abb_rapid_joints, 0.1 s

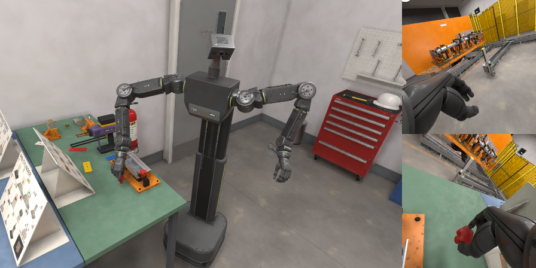R joints 69 58 -115 92 32 -17 55, 499 -288 91, 0 -1 -100, 92 40 0, 17, tips 13 18 104, 13 59 105, 5 37 56, -8 35 50, -18 34 45. L joints 51 126 -126 129 108 35 0, 189 481 223, 37 -16 -91, -76 -61 -20, 18, tips 12 -24 105, 17 -55 105, 3 -54 105, -10 -55 102, -23 -56 92. Torso joints 935. Base. Camera 1304 507 1009, -80 -35 -49, -44 89 10
T_ROB_R: MoveAbsJ [68.7,58.5,-114.6,91.6,31.6,-17.1,55.5], vmax, fine, tool0;
T_ROB_R: g_MoveTo 17.3;
T_ROB_R: Set_thumb [12.9,18.0,104.4];
T_ROB_R: Set_index [12.9,58.5,105.1];
T_ROB_R: Set_middle [5.5,37.3,56.0];
T_ROB_R: Set_ring [-8.3,34.5,50.0];
T_ROB_R: Set_little [-17.9,34.0,45.3];
T_ROB_L: MoveAbsJ [50.6,125.8,-125.6,128.9,108.2,35.1,0.5], vmax, fine, tool0;
T_ROB_L: g_MoveTo 17.9;
T_ROB_L: Set_thumb [12.2,-24.0,104.6];
T_ROB_L: Set_index [17.5,-54.8,105.2];
T_ROB_L: Set_middle [3.0,-54.4,105.1];
T_ROB_L: Set_ring [-10.5,-55.0,102.0];
T_ROB_L: Set_little [-22.8,-56.2,92.0];
Set_torso [934.6];
Set_base [0.0,0.0,0.0];

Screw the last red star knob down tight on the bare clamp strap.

T_ROB_R: MoveAbsJ [69.3,58.6,-115.1,91.9,32.3,-17.1,55.1], vmax, fine, tool0;
T_ROB_R: g_MoveTo 2.0;
T_ROB_R: Set_thumb [13.7,23.0,103.4];
T_ROB_R: Set_index [13.7,52.9,104.4];
T_ROB_R: Set_middle [5.5,37.5,54.9];
T_ROB_R: Set_ring [-8.3,34.7,49.7];
T_ROB_R: Set_little [-17.6,34.0,45.2];
T_ROB_L: MoveAbsJ [50.6,125.9,-125.6,128.9,108.1,35.0,0.6], vmax, fine, tool0;
T_ROB_L: g_MoveTo 18.4;
T_ROB_L: Set_thumb [12.2,-24.1,104.6];
T_ROB_L: Set_index [17.4,-54.9,105.8];
T_ROB_L: Set_ring [-10.4,-55.3,102.0];
T_ROB_L: Set_little [-22.8,-56.3,92.1];
